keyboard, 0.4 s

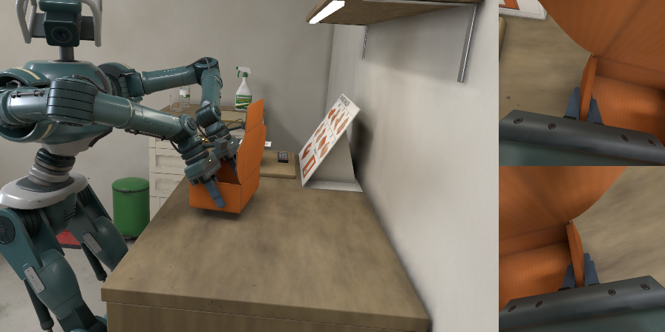R -49 401 1041, 51 85 -13, -25 0 -97, 9. L 1 400 1245, 52 84 -13, -24 0 -97, 9. Base. Camera 449, 2 28 96, 100 -5 0

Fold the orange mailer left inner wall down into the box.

R> x5 L> x4 B -5 66 -3.7
